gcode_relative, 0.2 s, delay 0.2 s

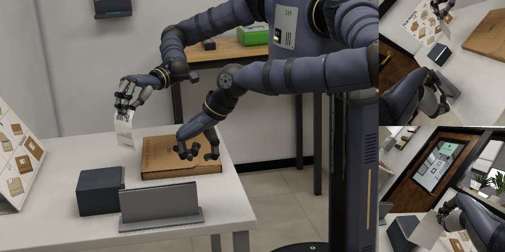R 591 -8 209, 63 33 -70, 64 29 71, 0, tips 14 43 123, 22 53 125, 5 53 124, -10 42 56, -22 42 51. L 479 237 131, -3 3 -100, -83 55 4, 13, tips 17 -27 106, 17 -67 107, 6 -43 74, -10 -40 66, -22 -39 59. Camera 812 1284 616, -27 -90 -34, -94 32 -9

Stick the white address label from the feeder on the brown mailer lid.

T1 G91 G1 X-22.0 Y-16.2 Z-0.6 A0.1 B-0.8 C8.6 S0.0
T2 G91 G1 X0.0 Y-27.6 Z-4.4 A0.6 B0.4 C-1.8 S12.8
